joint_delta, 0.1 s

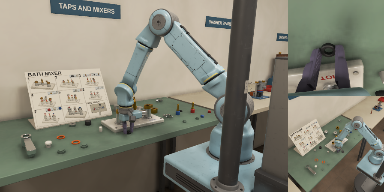R joints -22 39 4 116 -13 29 24, 473 196 17, 0 0 -100, 0 100 0, 24. Torso joints 531. Base. Camera -388 697 397, 80 -56 -21, -57 -82 1

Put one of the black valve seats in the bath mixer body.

R502493502500498509495495 B500500500
